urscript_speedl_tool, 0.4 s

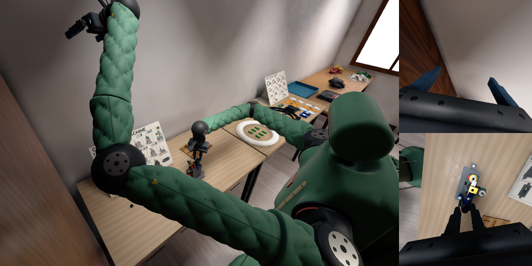R 36 782 794, 0 100 0, -96 0 28, 22. L -407 163 763, -85 47 24, 38 24 89, 110. Base. Camera 950, 4 60 80, 100 -6 0

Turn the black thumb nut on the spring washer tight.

speedl(in_tool([0.000, -0.002, 0.001, 0.02, -0.01, -1.97]), a=5) # right
rq_move(203) # right
speedl(in_tool([0.000, 0.000, 0.000, 0.00, 0.00, 0.00]), a=5) # left
rq_move(0) # left
set_base([0.000, 0.000, 0.000])
